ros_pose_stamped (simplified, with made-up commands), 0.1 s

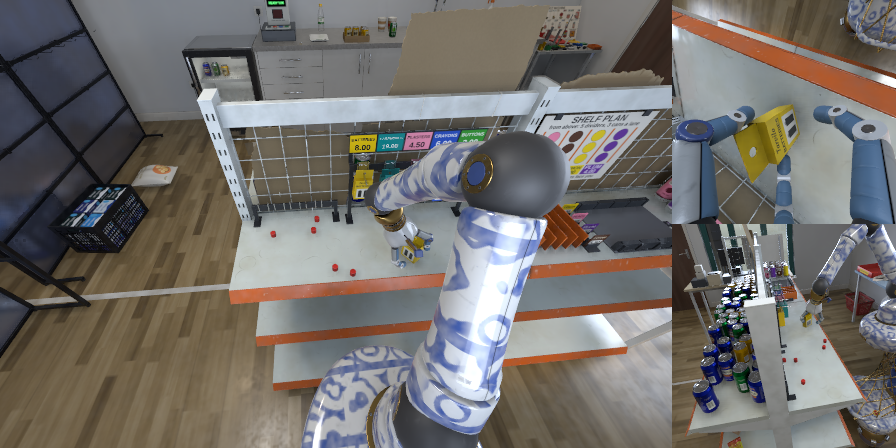R 470 -124 58, 6 -46 -88, 24 86 -44, 76, tips 0 -46 147, 40 23 146, -40 23 146. Base. Camera 19 142 682, 68 -8 -73, -11 -99 0
pose: {position: {x: 0.4703, y: -0.1245, z: 0.0576}, orientation: {x: 0.113, y: 0.964, z: -0.234, w: 0.057}}
gripper: {position: 0.0758}
thumb: {thumb_x: 0.0000, thumb_y: -0.0456, thumb_z: 0.1467}
index: {index_x: 0.0399, index_y: 0.0228, index_z: 0.1463}
middle: {middle_x: -0.0399, middle_y: 0.0230, middle_z: 0.1464}
base: {forward: 0.0000, left: 0.0000, turn_left: 0.000}

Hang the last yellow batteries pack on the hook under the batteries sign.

pose: {position: {x: 0.4709, y: -0.1245, z: 0.0573}, orientation: {x: 0.113, y: 0.964, z: -0.234, w: 0.057}}
gripper: {position: 0.0733}
thumb: {thumb_x: 0.0000, thumb_y: -0.0433, thumb_z: 0.1447}
index: {index_x: 0.0378, index_y: 0.0218, index_z: 0.1448}
middle: {middle_x: -0.0374, middle_y: 0.0215, middle_z: 0.1445}
base: {forward: -0.0001, left: 0.0000, turn_left: 0.000}
